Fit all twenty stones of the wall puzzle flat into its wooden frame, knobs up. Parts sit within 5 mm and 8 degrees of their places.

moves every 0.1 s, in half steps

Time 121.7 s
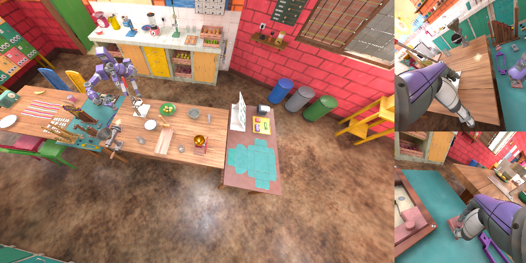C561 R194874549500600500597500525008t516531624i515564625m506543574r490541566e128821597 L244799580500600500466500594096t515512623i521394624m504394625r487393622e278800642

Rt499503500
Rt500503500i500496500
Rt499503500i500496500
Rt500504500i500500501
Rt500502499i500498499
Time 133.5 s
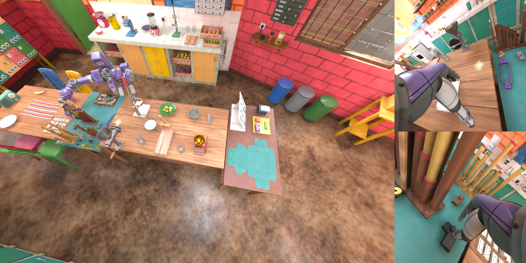C561 R076866507500600500513500401014t515526624i515567626m507544574r490540566e079815604 L241799556500600500466500594096t515512623i521394624m504394625r487393622e275800618

R500502500
R500510500
R500520502
R500526502
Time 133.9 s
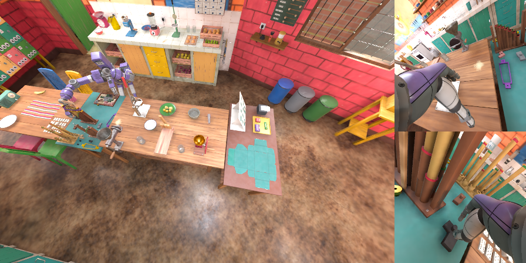C561 R077869507500600500512500401014t515526624i515567626m507544574r490540566e079815604 L241799556500600500466500594096t515512623i521394624m504394625r487393622e275800618

R500528500
R500524500
R500516500
R500508500
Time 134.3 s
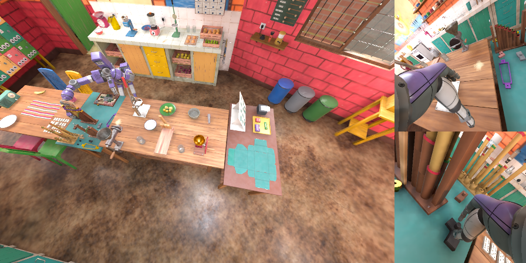C561 R076874507500600500512500401014t515526624i515567626m507544574r490540566e079816604 L241799556500600500466500594096t515512623i521394624m504394625r487393622e275800618

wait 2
R500500500t500503500i499497500
Rt500505500i500495500
Ri500494500
Rt500504500i501494500
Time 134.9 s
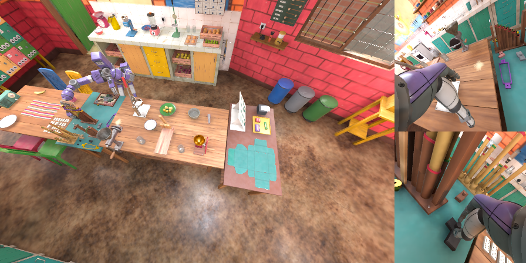C561 R076874507500600500512500401008t515530624i515563626m507544574r490540566e079816604 L241799556500600500466500594096t515512623i521394624m504394625r487393622e275800618

Rt500503500i501494500
Rt500503500i501494500
Rt500504500i500494500
Rt500502499i500496498
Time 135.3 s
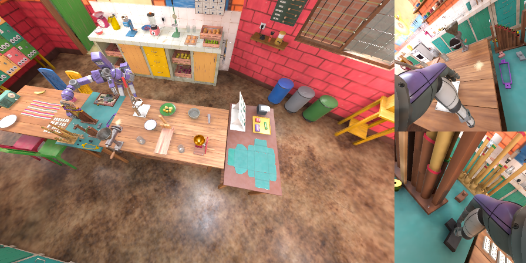C561 R076874507500600500512500401004t515532625i516559626m507544574r490540566e079816604 L241799556500600500466500594096t515512623i521394624m504394625r487393622e275800618

Rt501508498i501492497m500500498r500501498
Rt501513496i502488495m500500497r500500497
hold
Rt501513496i502487496m500500497r500500497
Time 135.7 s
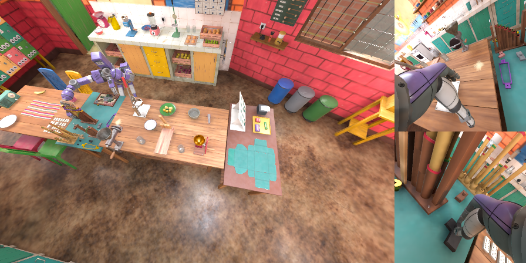C561 R076874507500600500512500401003t515533624i516557626m507544572r490540563e079816604 L241799556500600500466500594096t515512623i521394624m504394625r487393622e275800618

Ri502487495m500500497r500500497
Rm500500497
Rm500500497r500500497
hold
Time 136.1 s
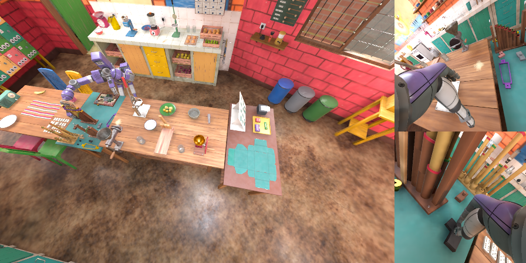C561 R076874507500600500512500401003t515533624i516557625m507544568r490540560e079816604 L241799556500600500466500594096t515512623i521394624m504394625r487393622e275800618

Rm500500497r500501497 Li499500500m500507500r500502500
Li497500500m500533494r500520501
Rm500500497r500501498 Li495500500m501556473r501552487
Li495500500m502552456r502563458
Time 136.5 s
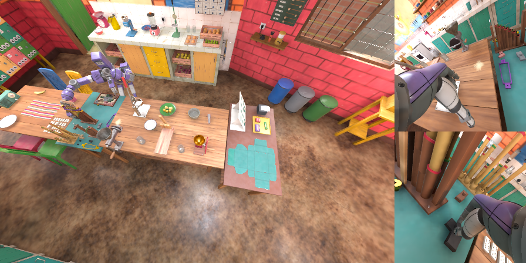C561 R076874507500600500512500401003t515533624i516557625m507544565r490541557e079816604 L241799556500600500466500594080t515512623i517395624m505438611r488430618e275800618

Lm502530459r502544447
Ri502487496m500501498r500501499 Lr502517459
Lm500502492r501502484
Lm500501495r500500494
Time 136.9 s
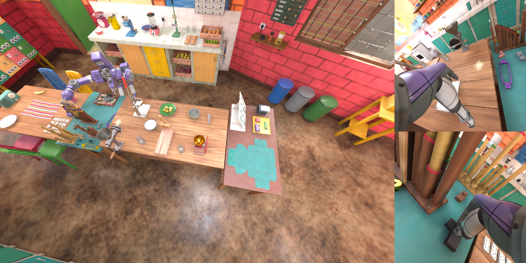C561 R076874507500600500512500401003t515533624i516557626m507545563r490542556e079816604 L241799556500600500466500594072t515512623i515395624m506456578r490460569e275800618

R500498500 L502502502t500498501i500508502
R500480500 L512512514t500493502i500513502e522502513
R500456502 L527526532t500488501i500516501r500500499e552502535
R500434524500502500500 L549542556t500487501i500512500e582500565
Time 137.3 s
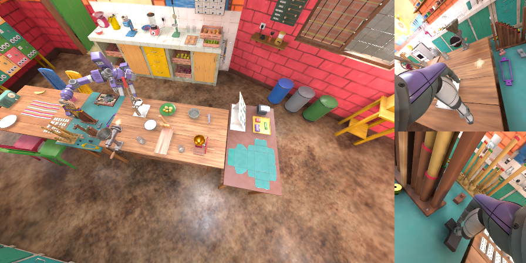C561 R076870507500600500512500401003t515533624i516557626m507545563r490542556e079815605 L244802559500600500466500594060t515507624i515407626m506457575r490460567e280800621

R498426553500504500500 L565556573t500490500i500510500e601500594
R495446588500508500500 L571564585i500512500e601506613
R492472612502510500500 L574566588t500497498i500512500e589526610
R490490625502512500500 L574568590502502502500t500492499i500511500
